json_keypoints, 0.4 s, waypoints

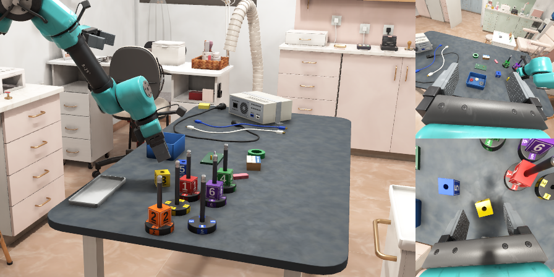R 688 -339 104, 39 -7 -92, -14 -99 1, 70. L 574 18 383, 88 -42 -22, -43 -90 -2, 94. Camera 393 -1702 563, 29 91 -29, 96 -29 3
{"right": {"points": [641.2, -331.2, 213.8, 694.7, -294.6, 103.3, 682.0, -383.4, 104.1]}, "left": {"points": [467.8, 68.2, 408.8, 549.3, -33.1, 381.6, 598.3, 69.8, 383.9]}}

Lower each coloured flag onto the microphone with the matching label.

{"right": {"points": [609.1, -327.4, 187.8, 660.8, -286.6, 77.9, 654.9, -376.1, 78.5]}, "left": {"points": [467.7, 68.1, 408.8, 549.3, -33.2, 381.6, 598.2, 69.7, 384.0]}}
